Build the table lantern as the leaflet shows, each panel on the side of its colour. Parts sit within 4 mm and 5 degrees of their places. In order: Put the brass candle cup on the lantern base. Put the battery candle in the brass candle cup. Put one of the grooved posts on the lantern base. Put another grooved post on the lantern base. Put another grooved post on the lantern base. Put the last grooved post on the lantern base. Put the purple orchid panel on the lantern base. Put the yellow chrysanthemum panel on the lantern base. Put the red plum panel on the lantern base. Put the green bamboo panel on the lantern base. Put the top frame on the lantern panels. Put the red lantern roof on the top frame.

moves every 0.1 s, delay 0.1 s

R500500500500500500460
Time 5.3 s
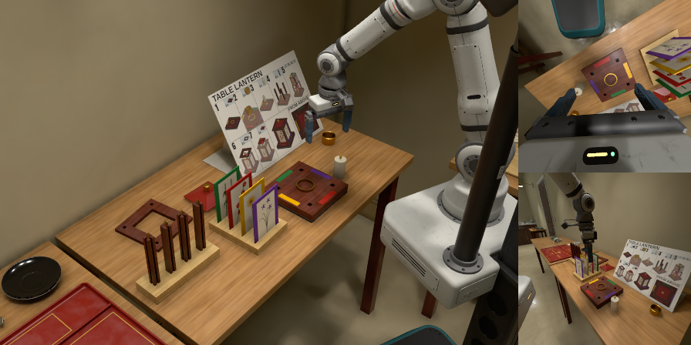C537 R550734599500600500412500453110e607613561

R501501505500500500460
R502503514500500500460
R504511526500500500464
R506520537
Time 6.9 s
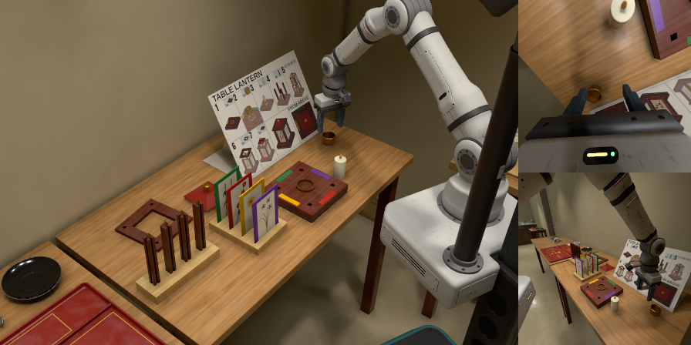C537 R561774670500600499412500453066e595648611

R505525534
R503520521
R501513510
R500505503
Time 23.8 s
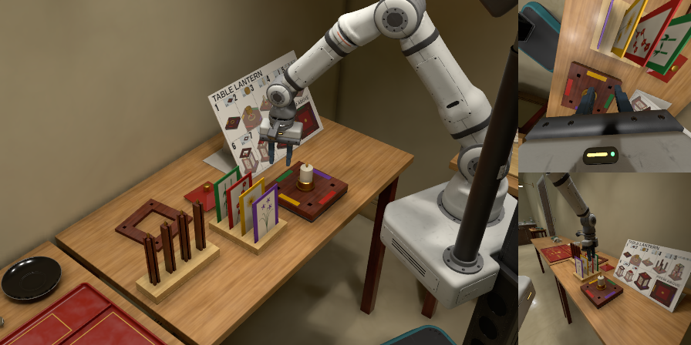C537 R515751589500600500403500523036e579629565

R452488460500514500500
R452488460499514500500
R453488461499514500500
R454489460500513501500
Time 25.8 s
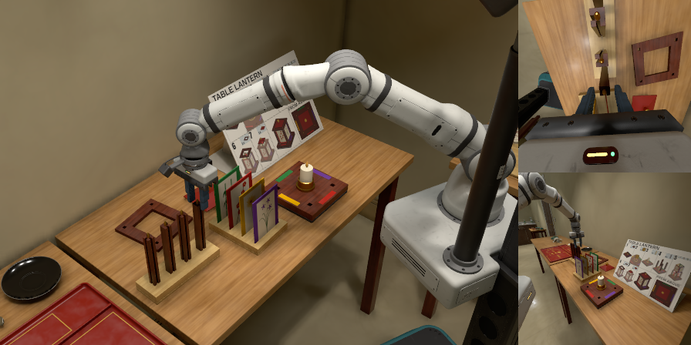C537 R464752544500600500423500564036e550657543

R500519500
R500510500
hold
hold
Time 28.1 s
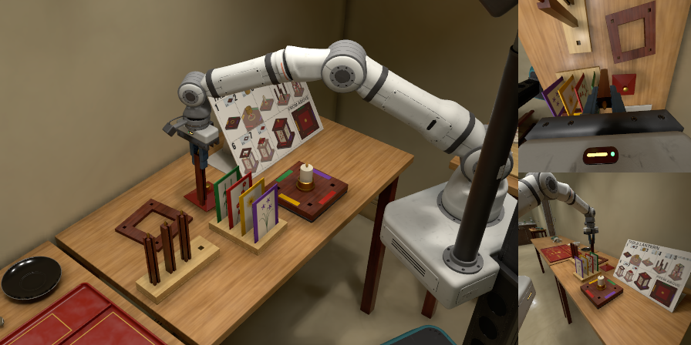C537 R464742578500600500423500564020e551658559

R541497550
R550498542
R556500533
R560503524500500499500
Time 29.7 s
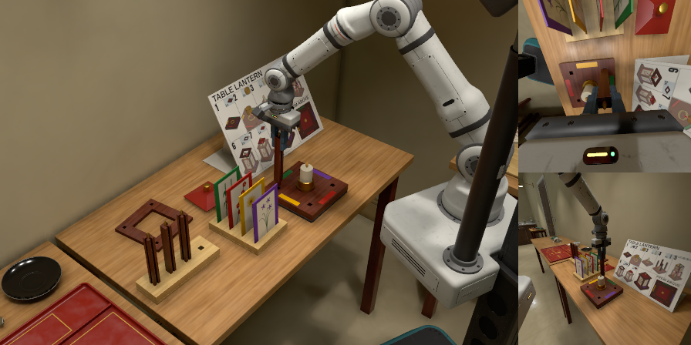C537 R517750608501600500423501564020e579632574

R500505501
R500505501
R500505500
R500506500
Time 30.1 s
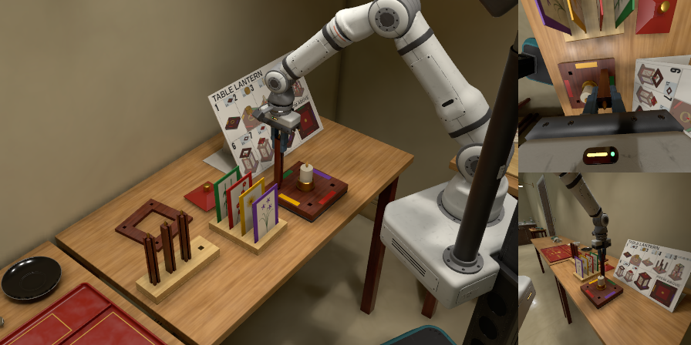C537 R518752608501600500423501564020e578633574

R500506500
R500505500
R500505499
R500505499
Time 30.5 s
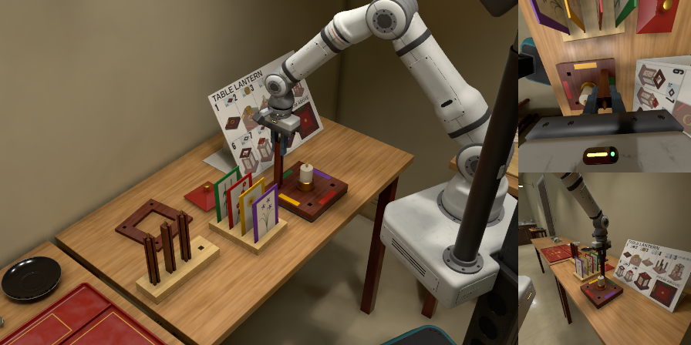C537 R518755608501600500423500564020e577634575

R500505500
R501505500
R501506500
R500505500
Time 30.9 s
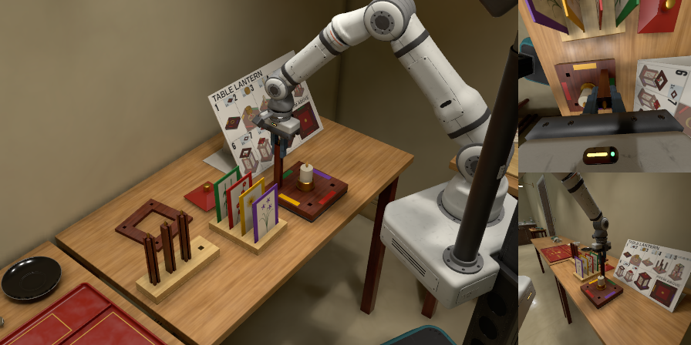C537 R517757608501600500423500564020e576635575

R500503499
hold
hold
hold
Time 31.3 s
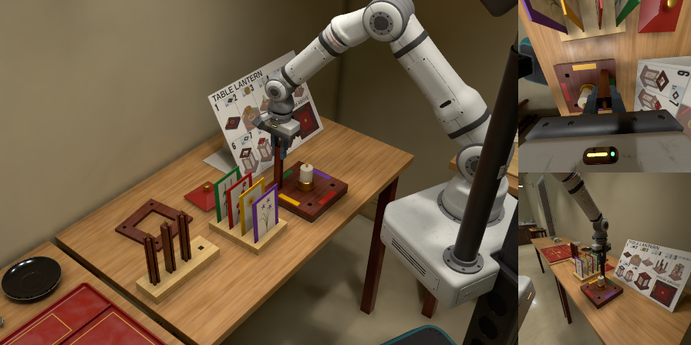C537 R518758608501600501423500564020e576635576

R500500500
hold
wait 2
R500500500500500500512
hold
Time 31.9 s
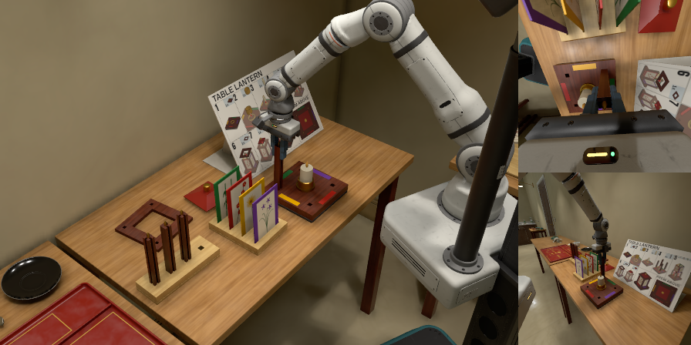C537 R518758608501600500423500564020e576635576

hold
hold
hold
hold
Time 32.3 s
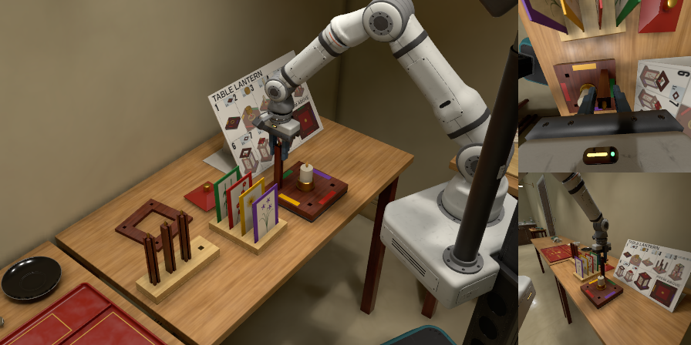C537 R517759608501600500423500564032e575635576

hold
hold
hold
hold
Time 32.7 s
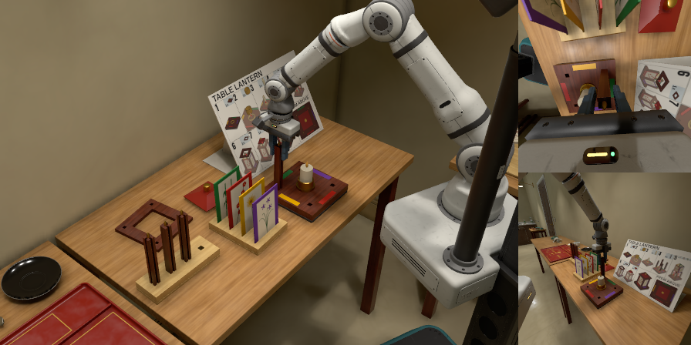C537 R517759608501600500423500564032e575635576

R500491499
R500481499
R501471499
R499466499500499500504
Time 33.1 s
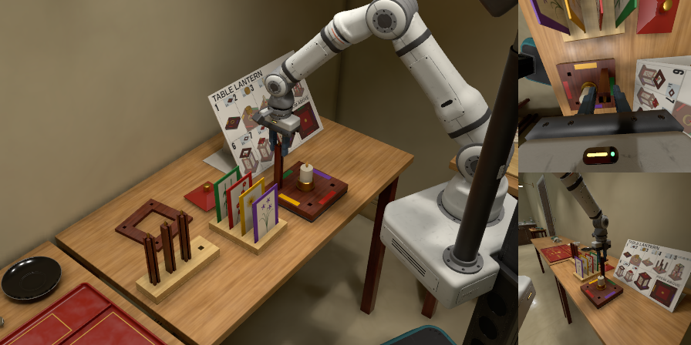C537 R518753608501600500423500564032e577633575

R494472493
R487483485
R477492473
R469495463
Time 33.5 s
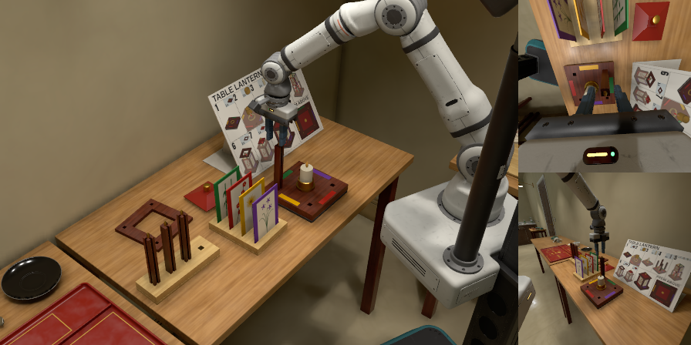C537 R514743604501600500422500563036e581629571

R464497456500501500500
R461498454
R461499454
R461499454
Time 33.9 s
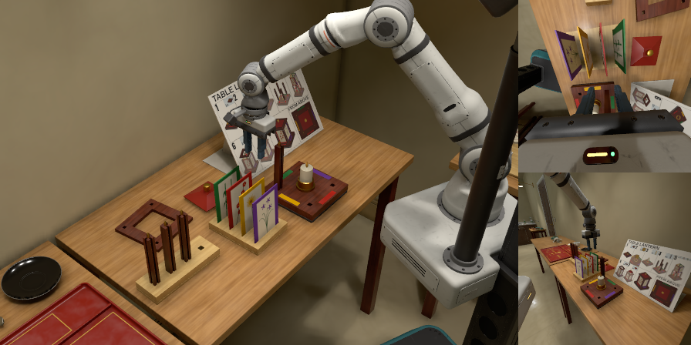C537 R498742585501600501423500564036e573632562

R461499453
R461499453
R461499453
R461500454
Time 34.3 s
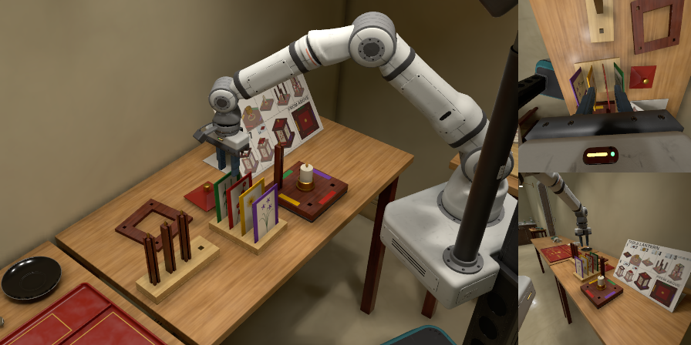C537 R481741564501600501423500564036e563640553

R461500454
R462501454499501501500
R465502457
R469503462
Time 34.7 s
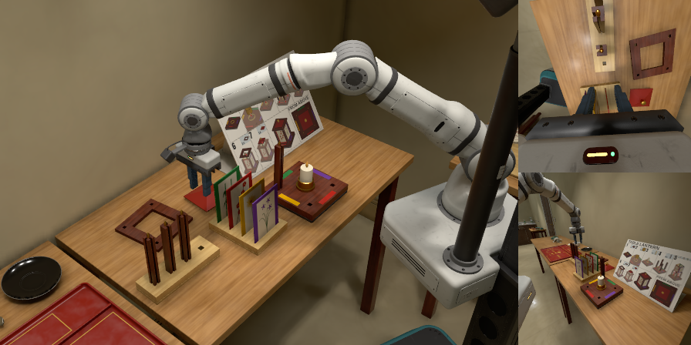C537 R464741544501600500423500564036e553652544

R477505472
R486506483
R493504493
hold
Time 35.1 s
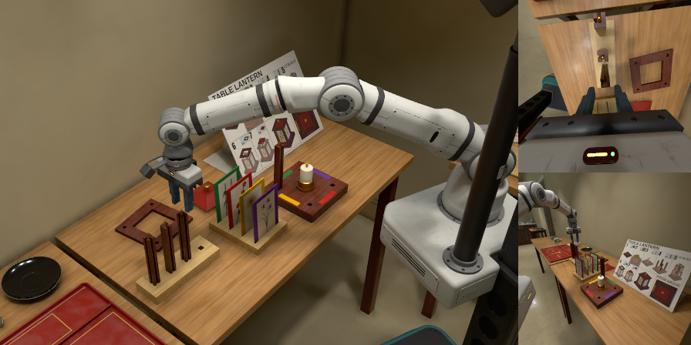C537 R455744534500600500423500564036e546664538

hold
hold
R500510500
R500521501
R500529501
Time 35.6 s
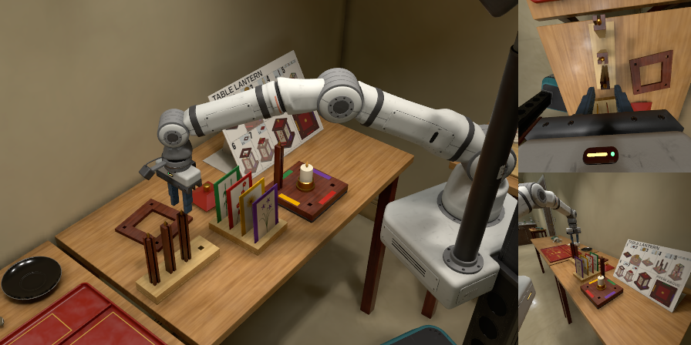C537 R455745534500600500423500564036e545666538

R500530500
R500525500
R500518500
R500509500
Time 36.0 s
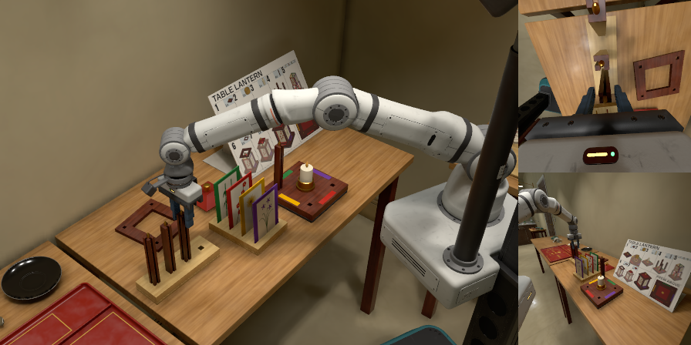C537 R455757534500600500423500564036e543671538

hold
hold
R500500500500500500474
hold
hold
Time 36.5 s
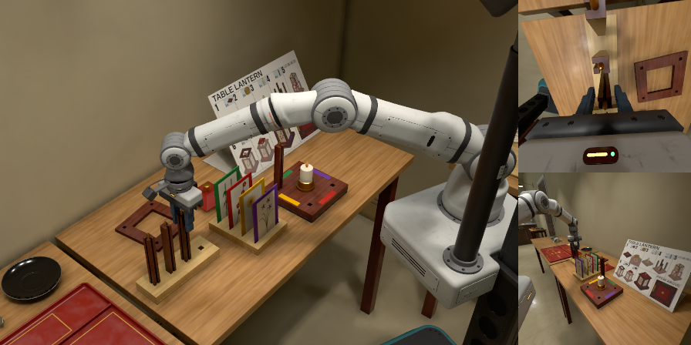C537 R455760534500600500423500564036e543672537

hold
hold
hold
hold
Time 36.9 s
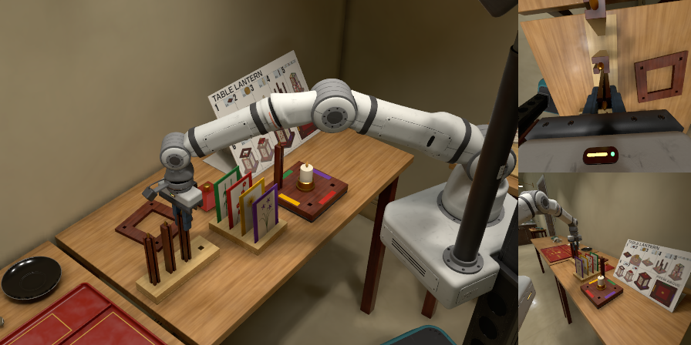C537 R455760534500600500423500564020e543672538

hold
R500490500
R500480501
R501474506
R501473514
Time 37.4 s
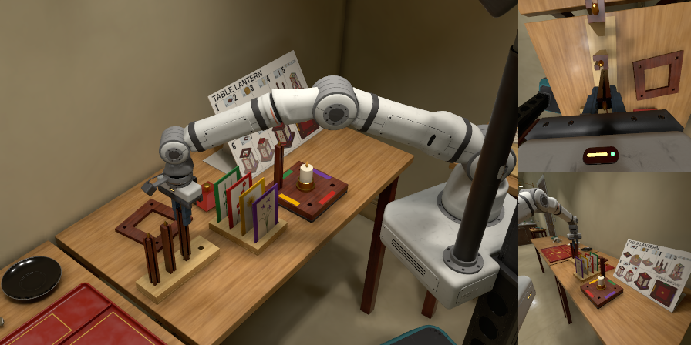C537 R455755534500600500423500564020e544670538

R501474531
R503477547
R507481557
R510484560
